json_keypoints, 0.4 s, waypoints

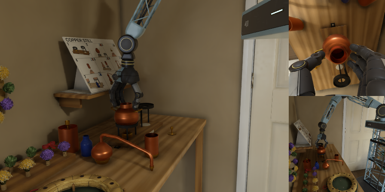R 599 -440 987, 7 -5 -100, 88 -47 8, 79, tips 0 -49 176, 30 47 178, 0 53 178, -30 47 178. Camera 366 659 1227, 13 -97 -18, -99 -13 -2
{"arm": {"points": [591.3, -435.0, 1106.7, 555.9, -417.2, 983.2, 642.6, -463.7, 991.1], "thumb": [0.0, -49.3, 175.5], "index": [30.3, 47.1, 177.6], "middle": [0.0, 52.8, 178.0], "ring": [-30.3, 47.4, 177.5]}}

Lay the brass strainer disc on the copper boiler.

{"arm": {"points": [578.8, -454.7, 1146.3, 544.8, -438.1, 1022.9, 628.8, -482.2, 1030.5], "thumb": [0.0, -49.9, 175.5], "index": [30.3, 47.4, 177.5], "middle": [0.0, 48.3, 178.0], "ring": [-30.3, 48.1, 177.5]}}
